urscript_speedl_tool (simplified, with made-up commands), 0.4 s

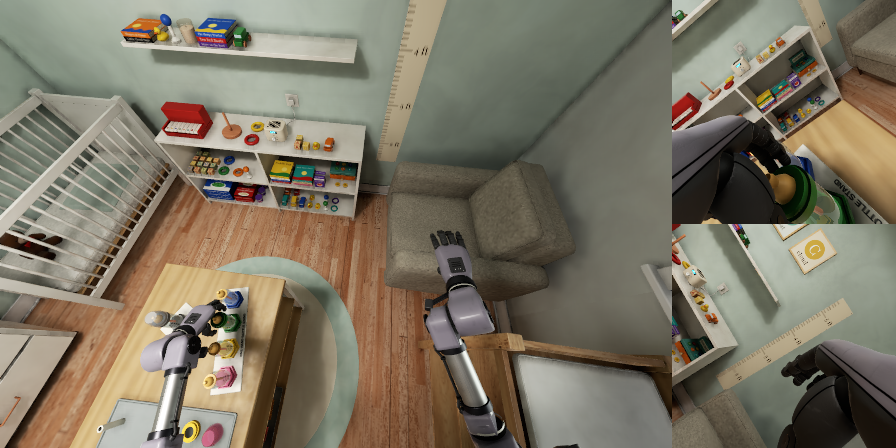R 315 637 248, 29 82 49, -19 -45 87, 96, tips 15 -12 123, 26 105 124, 5 106 125, -16 106 122, -40 102 103. L -427 877 89, 1 100 0, -11 0 -99, 61, tips 15 -8 124, 24 -85 126, 5 -85 125, -11 -40 66, -27 -37 59. Base. Camera 1800, 0 87 49, 100 0 0

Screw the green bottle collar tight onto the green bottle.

right: speedl(in_tool([0.000, 0.000, 0.000, 0.00, 0.00, 0.00]), a=5)
right: rq_move(0)
right: set_thumb([0.000, 0.000, 0.000])
right: set_index([0.000, 0.000, 0.000])
right: set_middle([0.000, 0.000, 0.000])
right: set_ring([0.000, 0.000, 0.000])
right: set_little([0.000, 0.000, 0.000])
left: speedl(in_tool([0.000, -0.001, 0.000, 0.00, 0.00, -1.90]), a=5)
left: rq_move(91)
left: set_thumb([0.000, 0.000, 0.000])
left: set_index([0.000, 0.000, 0.000])
left: set_middle([0.000, 0.000, 0.000])
left: set_ring([0.000, 0.000, 0.000])
left: set_little([0.000, 0.000, 0.000])
set_base([0.000, 0.000, 0.000])
